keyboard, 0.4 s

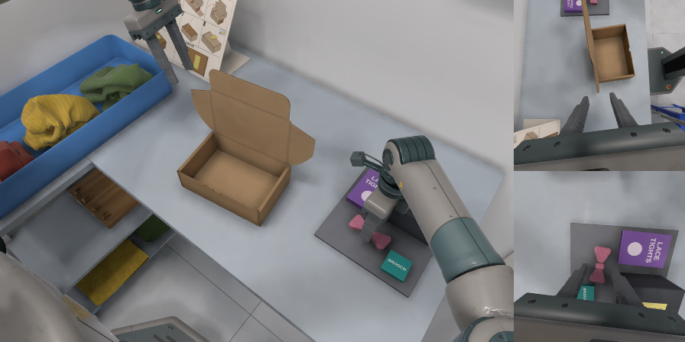R 255 772 402, 0 100 0, 69 0 73, 60. L -204 576 733, 26 95 -17, -52 -1 -86, 50. Base. Camera 828, -2 81 59, 100 3 0

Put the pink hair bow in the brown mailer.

R> a1 f26 w1 e2 x19
